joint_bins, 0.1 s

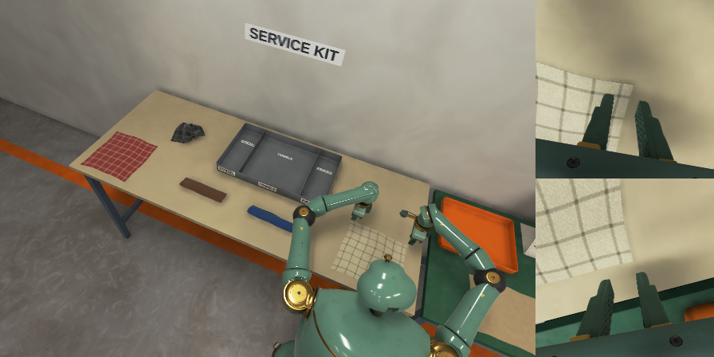R joints 132 25 -109 80 -106 107 -69, 615 -160 82, 3 -9 -100, 100 -7 3, 26. L joints 114 19 -81 74 132 -124 6, 635 107 78, 7 1 -100, 100 -3 7, 25. Torso joints 156. Base. Camera -253 277 1287, 59 18 -78, 37 -93 7

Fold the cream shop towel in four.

125 128 128 127 129 126 128 61 125 126 128 125 127 129 126 59 128 128 128 128
